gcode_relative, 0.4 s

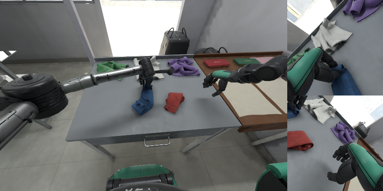R 458 -369 899, -1 0 -100, 98 18 -1, 45, tips 15 17 124, 21 76 125, 4 76 125, -13 77 121, -28 79 109. L 580 -79 827, -2 0 -100, -99 11 2, 1, tips 14 -36 125, 19 -52 126, 5 -51 126, -13 -47 122, -28 -49 109. Base. Head -5 42. Camera 148 -8 1266, 63 -6 -77, -9 -100 1

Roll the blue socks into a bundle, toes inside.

T2 G91 G1 X-10.5 Y-0.2 Z29.6 A-0.1 B-2.9 C-1.7 S0.0
